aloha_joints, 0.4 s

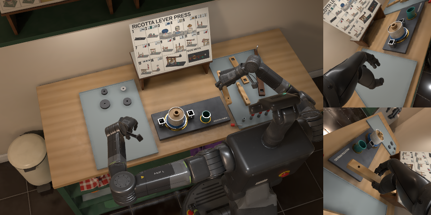R joints 41 31 -37 95 68 -77 -54, 487 -114 135, 25 -2 -97, 4 100 -1, 18, tips 15 32 124, 24 65 125, 6 65 125, -10 41 57, -22 40 52. L joints 25 91 -43 102 112 -40 -43, 383 432 152, 0 0 -100, -76 65 0, 39, tips 15 -20 124, 24 -73 125, 6 -74 126, -10 -40 66, -22 -39 59. Torso joints 367. Base. Camera -403 583 1708, 48 -19 -86, -35 -94 1
[0.432, 1.586, -0.759, 1.785, 1.954, -0.704, -0.748, 0.40, 0.015, -0.020, 0.124, 0.024, -0.073, 0.125, 0.006, -0.074, 0.126, -0.010, -0.040, 0.066, -0.022, -0.039, 0.059, 0.709, 0.534, -0.653, 1.665, 1.189, -1.336, -0.944, 0.19, 0.015, 0.032, 0.124, 0.024, 0.065, 0.125, 0.006, 0.065, 0.125, -0.010, 0.041, 0.057, -0.022, 0.040, 0.052, 0.367, 0.000, 0.000, 0.000]

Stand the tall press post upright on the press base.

[0.432, 1.586, -0.759, 1.787, 1.953, -0.703, -0.746, 0.40, 0.014, -0.020, 0.124, 0.024, -0.073, 0.125, 0.006, -0.073, 0.126, -0.010, -0.040, 0.065, -0.021, -0.039, 0.059, 0.735, 0.440, -0.742, 1.938, 0.867, -1.287, -0.724, 0.03, 0.019, 0.065, 0.109, 0.021, 0.047, 0.119, 0.005, 0.048, 0.117, -0.010, 0.044, 0.056, -0.022, 0.042, 0.051, 0.367, 0.000, 0.000, 0.000]
